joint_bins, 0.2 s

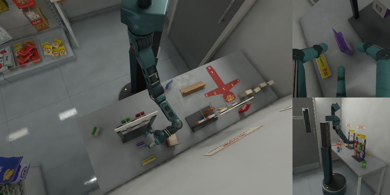R joints -45 31 54 -82 -84 -108, 546 173 119, 38 -61 -70, -75 25 -62, 66, tips 0 -41 152, 36 21 152, -35 20 152. Torso joints 753. Base. Camera 641 107 1226, -35 -1 -94, -21 97 7

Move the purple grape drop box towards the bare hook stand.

134 128 117 126 135 138 113 128 128 128 128 128 128 128 128 128 128 128 128 128
